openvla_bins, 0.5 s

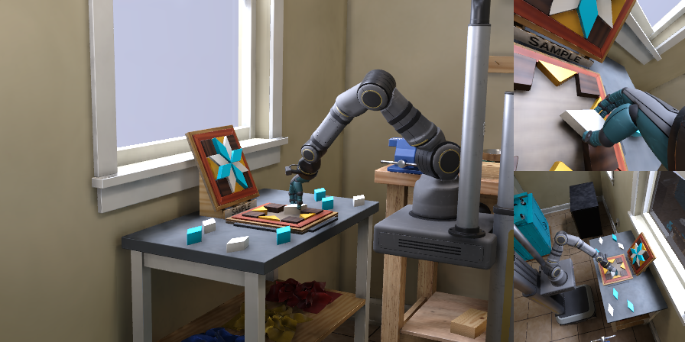R 125 106 2211, -3 99 15, -27 -15 95, 35, tips 13 15 105, 18 62 105, 4 62 105. Base. Camera 527, 1 -99 -17

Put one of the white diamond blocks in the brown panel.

129 129 130 128 128 128 64 129 127 128 127 129 128 128 128 128 128 128 128
